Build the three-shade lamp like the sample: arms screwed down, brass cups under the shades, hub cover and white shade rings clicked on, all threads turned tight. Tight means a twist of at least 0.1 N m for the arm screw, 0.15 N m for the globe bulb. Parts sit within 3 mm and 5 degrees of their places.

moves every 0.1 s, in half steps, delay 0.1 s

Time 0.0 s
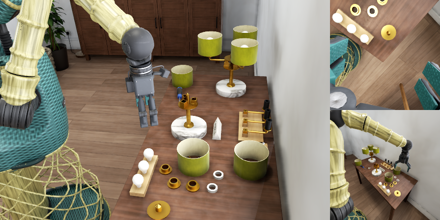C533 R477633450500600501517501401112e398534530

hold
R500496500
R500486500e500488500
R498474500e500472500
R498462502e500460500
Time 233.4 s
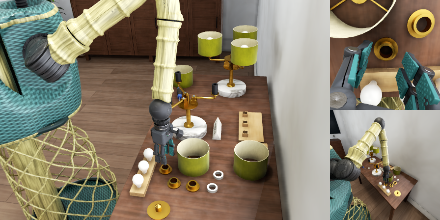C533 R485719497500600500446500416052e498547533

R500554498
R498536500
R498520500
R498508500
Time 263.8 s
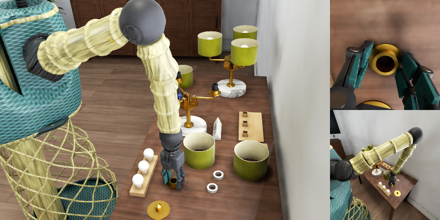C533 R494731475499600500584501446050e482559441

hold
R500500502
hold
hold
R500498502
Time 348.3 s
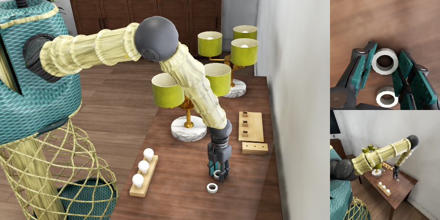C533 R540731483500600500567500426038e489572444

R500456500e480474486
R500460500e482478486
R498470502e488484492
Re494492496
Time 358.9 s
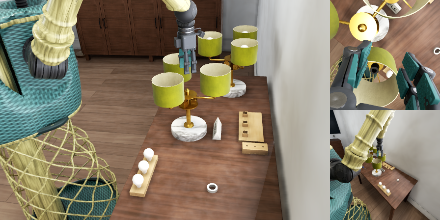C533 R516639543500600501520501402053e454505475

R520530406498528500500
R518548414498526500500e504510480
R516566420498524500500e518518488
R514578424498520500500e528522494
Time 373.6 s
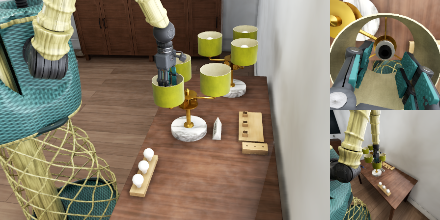C533 R493654543500600500447500415050e444493506

R500442502
R502468502
R502488502
hold
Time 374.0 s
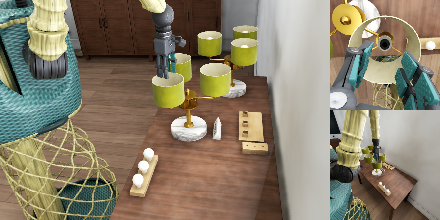C533 R493640543500600500447500415049e433489498

hold
hold
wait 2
R500502500
hold
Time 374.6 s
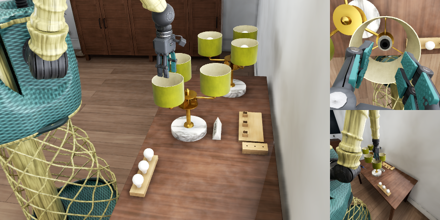C533 R493640543500600500447500415050e433489498

hold
hold
B496500500
B485500500
B470500499
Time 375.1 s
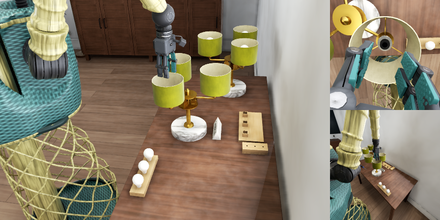C533 R493640543499600500447499415050e433489497

B456500497
B448500497
B446500497
B450501498
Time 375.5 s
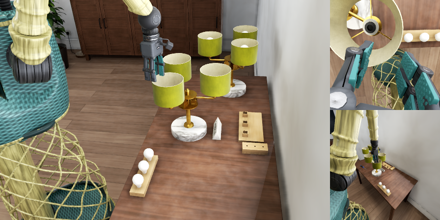C533 R477640536499600500447500415050e418489490

B459501498
B473500500
B488500501
hold
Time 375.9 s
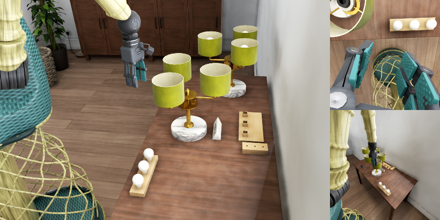C533 R461640527500600500447500415050e402489482

hold
hold
hold
hold
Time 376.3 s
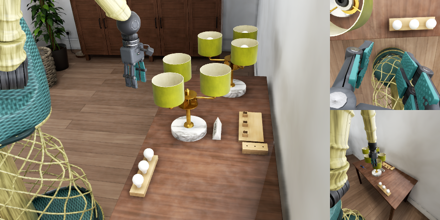C533 R462640527499600500447500415050e402489481

hold
hold
hold
R498500500500498500506
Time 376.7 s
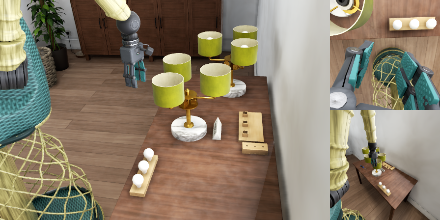C533 R462640527499600500447499415050e402489481

R500510498500490500500
R502524494500480500500
R504544488500464500500
R504560484500450500500
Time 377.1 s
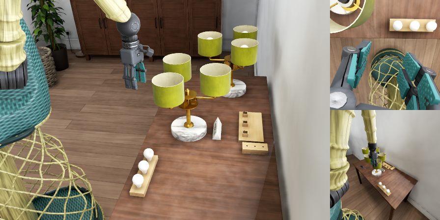C533 R462643526499600500453500412056e404490480

R504570480500440500500e570540474
R504574480500436500500
R504574480500434500500
R504574480500434500500
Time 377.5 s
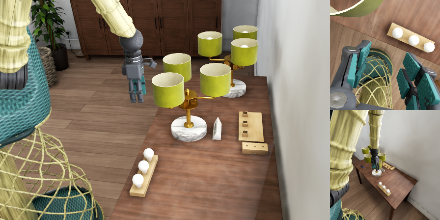C533 R463657522499600500494499400055e419498476

R504574480500436500500e564548488
R504574478502436498500e562550490
R504574478502436498500e562550498
R504574478500436500500
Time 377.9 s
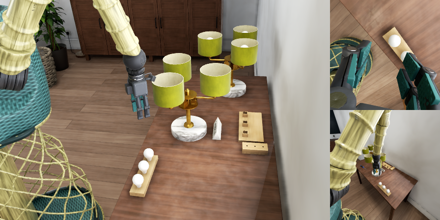C533 R464674518500600500542500409056e433509473

R504574480500436500500
R504572480500436500500
R504570480500438500500e550550518
R504564482500444498500e546548518
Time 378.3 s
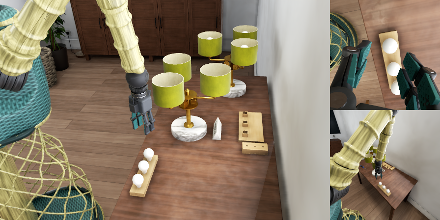C533 R465690513500600500580500440055e446520474

R502548486502458498500e532534518
R502530492500472500500
R500512496500486500500
hold
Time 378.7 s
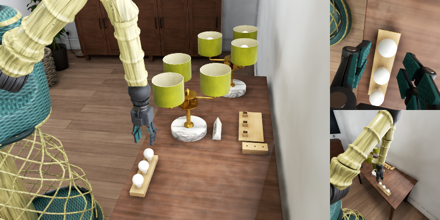C533 R466702510500600500595500469056e454529477

hold
hold
R502514502
R504530502
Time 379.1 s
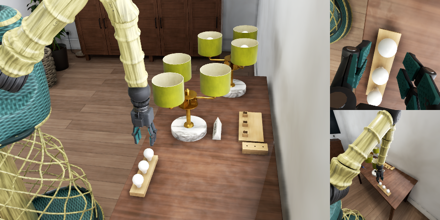C533 R466702509500600500596500471056e454529477

R504550502e534536554
R506564502e542554538
R506564500
R502554500
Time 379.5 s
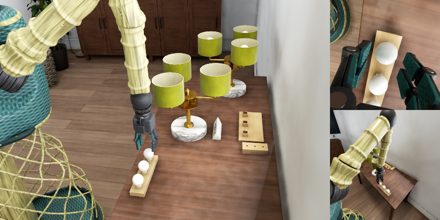C533 R467712510500600500596500471056e461537486

R500536498
R500522500
R500508502
hold
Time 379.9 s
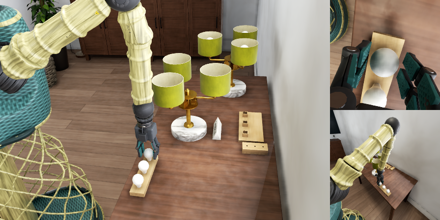C533 R468721509500600500596500471056e466547480

hold
R498500500498500500484
hold
hold
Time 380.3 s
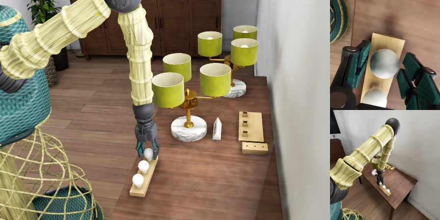C533 R468721510500600500596500470054e467547480

hold
R500498500
R500494500
R500488502
